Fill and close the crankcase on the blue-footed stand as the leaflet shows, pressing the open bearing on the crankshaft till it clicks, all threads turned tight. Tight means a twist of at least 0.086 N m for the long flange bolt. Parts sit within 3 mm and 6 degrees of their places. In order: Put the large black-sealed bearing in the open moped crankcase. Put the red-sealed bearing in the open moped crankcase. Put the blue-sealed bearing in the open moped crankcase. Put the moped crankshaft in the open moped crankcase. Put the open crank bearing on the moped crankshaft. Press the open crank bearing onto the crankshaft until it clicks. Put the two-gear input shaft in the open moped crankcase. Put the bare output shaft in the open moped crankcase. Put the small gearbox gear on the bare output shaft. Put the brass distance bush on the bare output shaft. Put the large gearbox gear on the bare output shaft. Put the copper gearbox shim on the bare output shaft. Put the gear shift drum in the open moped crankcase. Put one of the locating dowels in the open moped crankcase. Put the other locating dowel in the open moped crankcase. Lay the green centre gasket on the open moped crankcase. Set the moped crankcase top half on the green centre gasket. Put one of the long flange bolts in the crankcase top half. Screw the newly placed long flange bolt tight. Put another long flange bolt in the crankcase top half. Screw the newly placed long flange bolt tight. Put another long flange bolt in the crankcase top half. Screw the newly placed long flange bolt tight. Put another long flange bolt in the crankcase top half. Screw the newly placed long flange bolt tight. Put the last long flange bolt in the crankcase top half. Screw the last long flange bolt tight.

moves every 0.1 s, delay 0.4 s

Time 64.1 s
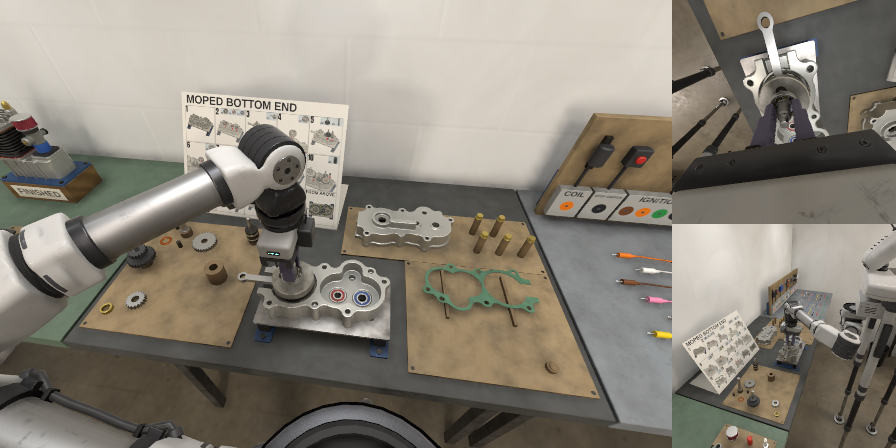C545 R481609332500600501512499599023e418560269

R497461501
R492472503
R480484507
R469492510e497500487
R457499513e498493480
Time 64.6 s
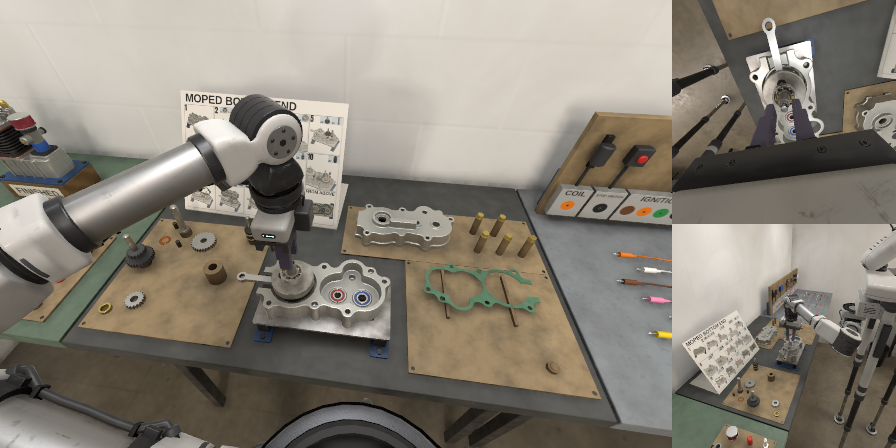C545 R481598331500600500512500599023e418556268

R450504515e498494480
R447507516e497503485
R447508516
R447508516
R447507517
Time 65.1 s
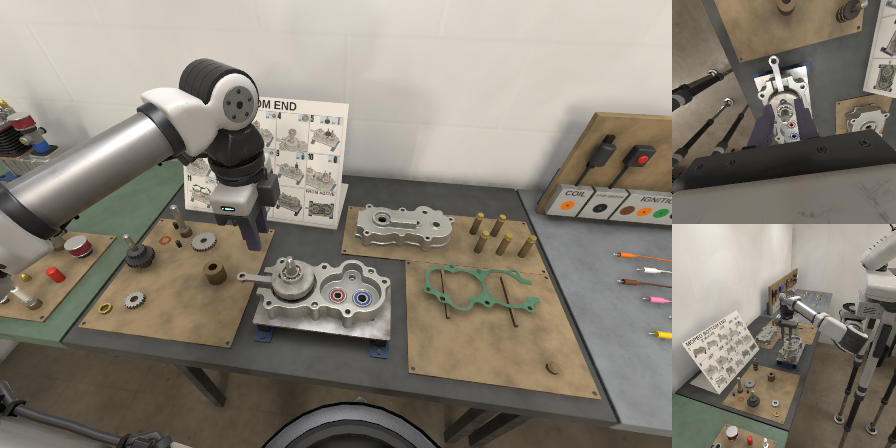C545 R466592336500600500512500599029e418552262

R446507517
R446508517
R447508516
R447507517
R447507517
